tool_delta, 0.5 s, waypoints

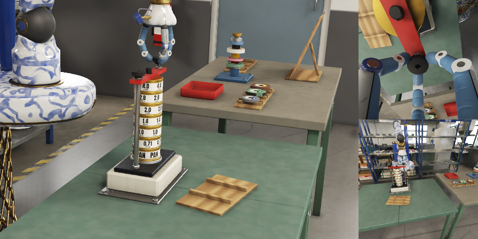R -45 300 1652, 0 100 0, -37 0 93, 29, tips 0 -22 146, 19 11 146, -21 11 147. Base. Camera 1384, 1 28 96, 100 -4 0

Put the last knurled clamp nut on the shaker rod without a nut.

R500500505500500500486t499509497i490494496m511493495 B500500500
